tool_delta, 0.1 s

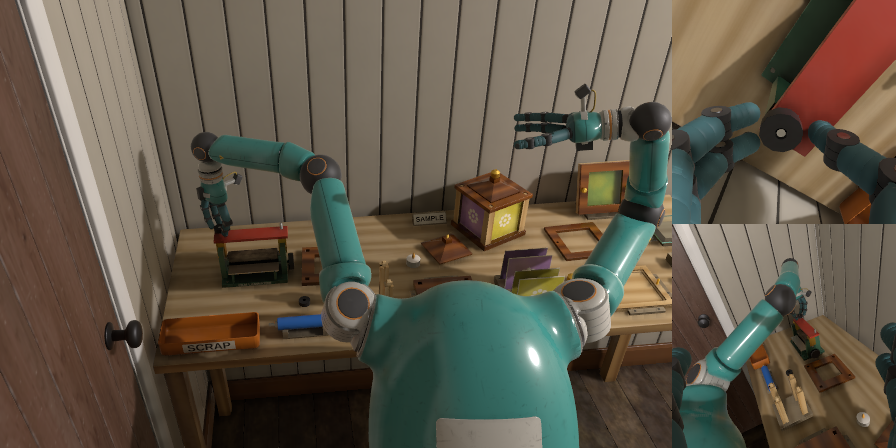R 358 584 1123, -96 19 22, 25 16 95, 126, tips 0 -75 146, 12 74 147, -12 74 147. L -328 934 1312, 0 100 1, 61 0 -79, 33, tips 0 26 146, 12 -24 147, -12 -24 147. Base. Camera 1878, -2 58 81, 100 3 0

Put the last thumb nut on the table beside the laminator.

R500500500 L498499501500500560501t500500500i500500500m500500500
